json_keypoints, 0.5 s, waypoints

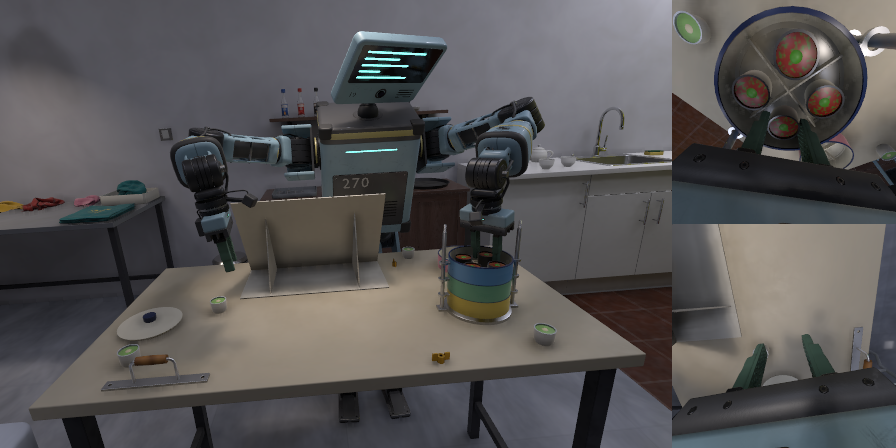R 561 -398 985, -2 14 -99, 99 14 0, 50. L 545 217 948, -9 12 -99, -80 -60 0, 39. Base. Camera 1328 -186 1287, -96 5 -29, 6 100 -5
{"right": {"points": [563.8, -414.7, 1103.9, 526.6, -403.1, 985.2, 595.4, -393.5, 984.9]}, "left": {"points": [555.4, 202.8, 1066.2, 521.3, 198.7, 947.5, 568.4, 234.5, 947.5]}, "base": [0.0, 0.0, 0.000]}

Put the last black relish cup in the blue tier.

{"right": {"points": [563.7, -414.6, 1104.2, 526.6, -403.1, 985.5, 595.4, -393.5, 985.2]}, "left": {"points": [554.9, 202.6, 1061.7, 517.1, 196.0, 942.7, 573.0, 238.5, 943.3]}, "base": [0.0, -0.1, 0.000]}
